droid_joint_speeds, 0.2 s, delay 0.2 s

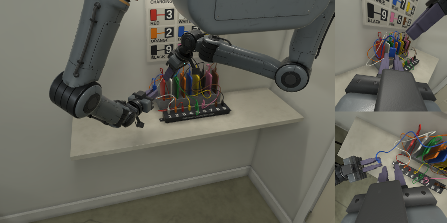R joints -2 4 -44 106 6 -70 0, 398 60 1033, 41 32 -86, 61 -79 0, 21. L joints -9 30 -38 77 -1 41 16, 398 128 961, 71 -71 0, -71 -71 0, 15. Torso joints 748. Base. Camera -553 337 1514, 80 -23 -56, -27 -96 1

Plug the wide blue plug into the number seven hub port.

[0.12, -0.17, 0.00, -0.44, -0.09, 0.20, -0.04, 0.77, 0.00, 0.00, 0.00, 0.00, 0.00, 0.00, 0.00, 1.00, 0.000, 0.000, 0.000, 0.00]
